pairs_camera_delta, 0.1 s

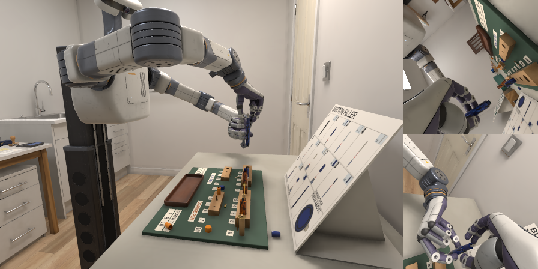R 167 -56 841, 5 97 22, 84 -16 51, 26, tips 16 27 124, 24 68 125, 6 68 125, -10 40 65, -21 39 59. L 168 2 859, 34 18 -92, 94 -8 34, 10, tips 15 -35 124, 24 -59 125, 6 -60 125, -10 -43 56, -22 -42 51. Base. Camera 1121, -3 -98 -18

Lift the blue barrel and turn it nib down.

R: position x=+0 y=-8 z=-2 grip=-1 thumb thumb_x=+0 thumb_y=-1 thumb_z=+0 index index_x=+0 index_y=+1 index_z=+0 middle middle_x=+0 middle_y=+1 middle_z=+0 ring ring_x=+0 ring_y=+0 ring_z=+0 little little_x=+0 little_y=+0 little_z=+0 | L: position x=+0 y=+0 z=+0 rotation rx=+0.0 ry=+0.0 rz=-0.1 grip=-10 thumb thumb_x=+1 thumb_y=-9 thumb_z=-3 index index_x=-1 index_y=+5 index_z=-2 middle middle_x=+0 middle_y=+5 middle_z=-2 ring ring_x=+0 ring_y=+1 ring_z=+0 little little_x=+0 little_y=+0 little_z=+0 | base forward=+0 left=+0 turn_left=+0.0
